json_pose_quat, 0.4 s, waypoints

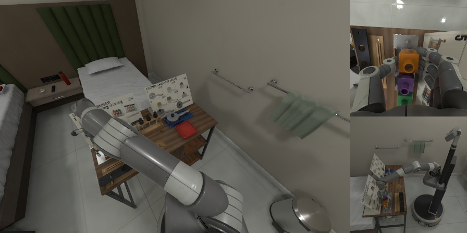R 472 606 122, -12 13 -98, 87 50 -4, 44, tips 0 -35 175, 30 29 178, 0 33 178, -30 32 178. Base. Camera 19 150 823, 67 -6 -74, -8 -100 0
{"arm": {"position": [0.472, 0.606, 0.122], "rotation": [0.086, -0.501, -0.861, -0.025], "gripper": 0.044, "thumb": [0.000, -0.035, 0.175], "index": [0.030, 0.029, 0.178], "middle": [0.000, 0.033, 0.178], "ring": [-0.030, 0.032, 0.178]}, "base": [0.000, 0.000, 0.000]}

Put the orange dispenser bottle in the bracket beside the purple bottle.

{"arm": {"position": [0.470, 0.599, 0.115], "rotation": [0.093, -0.498, -0.861, -0.057], "gripper": 0.029, "thumb": [0.000, -0.011, 0.168], "index": [0.030, 0.017, 0.174], "middle": [0.000, 0.018, 0.174], "ring": [-0.030, 0.019, 0.175]}}
